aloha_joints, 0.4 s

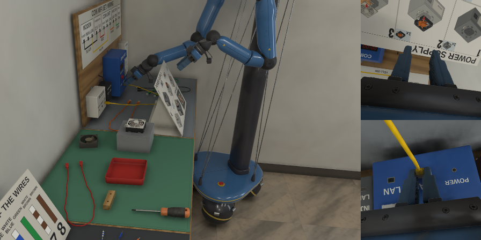R joints -6 14 61 -33 -38 47, 644 -230 86, 66 -27 -70, 37 93 0, 13. L joints -15 -22 138 0 -71 0, 423 122 299, 68 -18 -71, 26 96 0, 34. Torso joints 838. Base. Camera 955 1628 805, -31 -83 -46, -95 31 6
[-0.268, -0.382, 2.404, -0.004, -1.240, 0.001, 0.36, -0.106, 0.246, 1.064, -0.572, -0.664, 0.826, 0.14, 0.838, 0.000, 0.000, 0.000]

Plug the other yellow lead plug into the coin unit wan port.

[-0.270, -0.376, 2.400, -0.005, -1.244, 0.003, 0.36, -0.099, 0.257, 1.055, -0.554, -0.669, 0.806, 0.00, 0.838, 0.000, 0.000, 0.000]
